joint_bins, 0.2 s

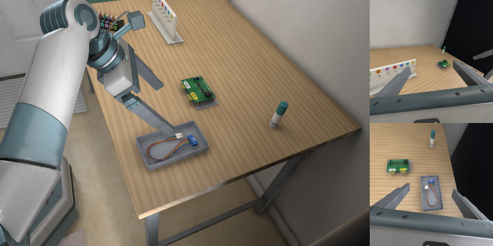R joints 57 55 -48 128 -131 98 63, 622 -327 165, 58 -8 -81, -13 -99 0, 128. L joints 44 66 -52 126 48 -22 -131, 632 197 206, 70 -67 -25, -56 -73 38, 128. Torso joints 683. Camera 489 -735 621, 28 58 -77, 94 -33 9

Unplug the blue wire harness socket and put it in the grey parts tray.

done
